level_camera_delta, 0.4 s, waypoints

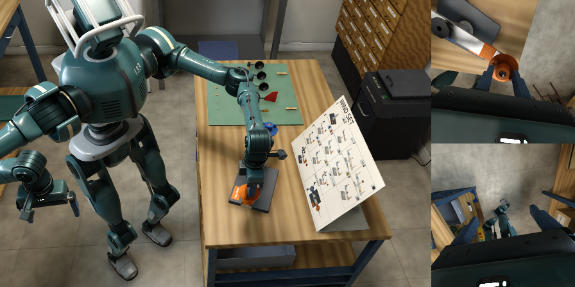R -407 917 561, 0 100 -1, -98 -1 -19, 110. L 147 982 716, 0 100 -1, 3 -1 -100, 40. Base. Camera 1182, 3 74 67, 100 -4 0

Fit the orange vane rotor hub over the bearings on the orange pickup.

R500500500 L500487501500500500501 B500500500
